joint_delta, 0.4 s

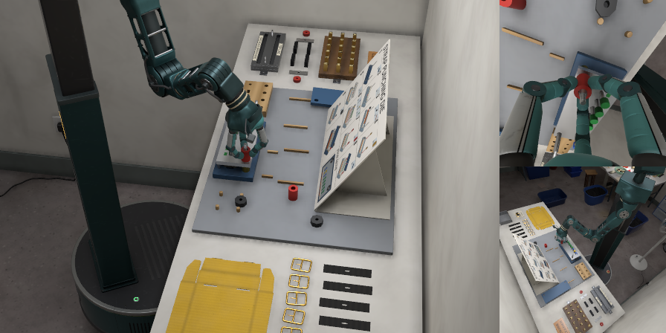R joints 70 16 112 20 -92 156, 259 -377 99, 2 1 -100, -78 63 -1, 19, tips 0 -17 152, 15 9 152, -16 9 152. Torso joints 742. Base. Camera -193 -1729 1358, 24 70 -68, 94 -34 -2

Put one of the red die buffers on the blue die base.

R498497499499505500502t500499500i501500500m499501500 B500500500
